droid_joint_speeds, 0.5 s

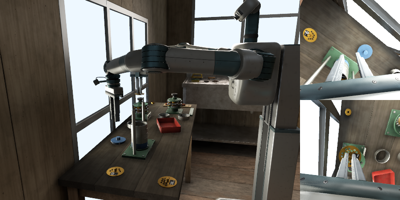R joints 103 43 -114 66 -75 80 -67, 729 -436 993, 0 0 -100, -100 7 0, 11. L joints 97 24 -105 74 -80 80 -92, 723 160 972, -1 0 -100, 65 -76 -1, 38. Torso joints 731. Base. Camera 354 1205 1323, 17 -96 -23, -98 -17 -1

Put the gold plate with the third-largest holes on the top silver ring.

[0.05, -0.22, -0.02, 0.33, 0.02, -0.09, 0.52, 1.00, -0.05, 0.42, -0.06, 0.28, -0.11, -0.10, -0.13, 0.70, 0.000, 0.000, 0.000, 0.000]
